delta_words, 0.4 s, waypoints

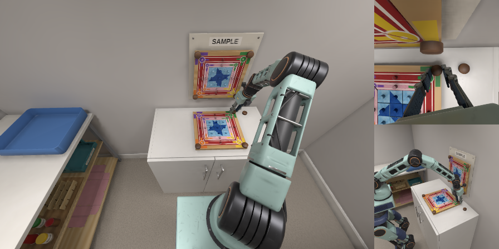R 329 661 675, -8 96 26, 96 0 28, 33. Base. Camera 1509, 0 77 63, 100 0 0

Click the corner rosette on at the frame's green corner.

R near 1 tipaway 0 close 33 B500500500
